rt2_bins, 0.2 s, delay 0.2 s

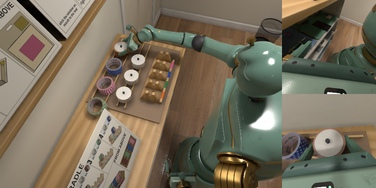R 735 -350 913, 75 20 -63, 25 -97 -2, 94. L 218 160 796, 34 -81 -47, -93 -37 -4, 110. Camera 306 414 1823, 19 -47 -86, -94 -35 -1

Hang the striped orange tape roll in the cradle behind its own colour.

0 128 128 147 128 128 128 61 128 128 128 128 128 128 0
